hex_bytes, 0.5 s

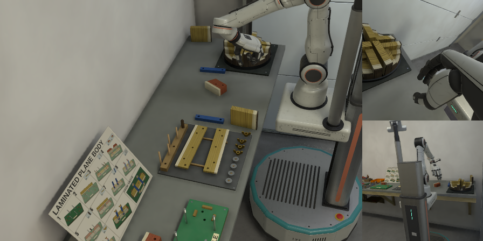R 222 1147 1643, -2 99 11, 97 -1 23, 37, tips 22 37 177, 33 96 177, 9 96 178, -14 57 94, -31 55 84. Base. Camera 2164, -6 68 73, 100 9 0

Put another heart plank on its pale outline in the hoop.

2F95D67778567913B1BA0800800800800800800800800800800800800800800800800800800
